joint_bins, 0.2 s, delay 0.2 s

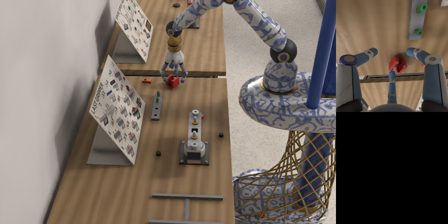R joints 6 37 -10 100 8 44 15, 526 -112 941, -1 0 -100, 82 -57 0, 73, tips 0 -45 147, 39 22 147, -38 23 147. Torso joints 594. Base. Camera 408 1770 2142, 7 -80 -60, -100 -7 -2

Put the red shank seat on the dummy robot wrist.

135 135 127 119 128 131 123 132 128 128 128 128 128 128 128 128 128 128 128 128 128
